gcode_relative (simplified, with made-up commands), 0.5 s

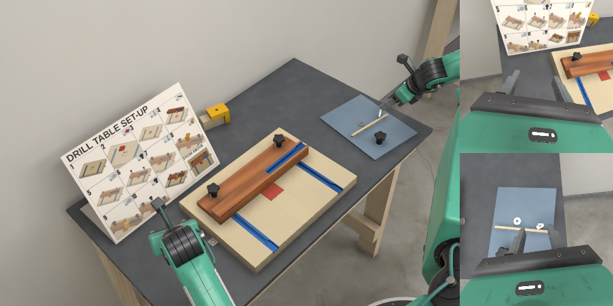R 307 -579 910, 54 -18 -82, -33 -94 -1, 46. L 718 185 1020, 53 -52 -67, -71 -70 -2, 70. Base. Camera 252 758 2013, 31 -62 -72, -93 -37 -7

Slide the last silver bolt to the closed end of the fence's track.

T1 G91 G1 X-3.0 Y-3.5 Z-6.4 A-0.3 B0.0 C1.1 S46.4
T2 G91 G1 X0.7 Y-0.4 Z-0.5
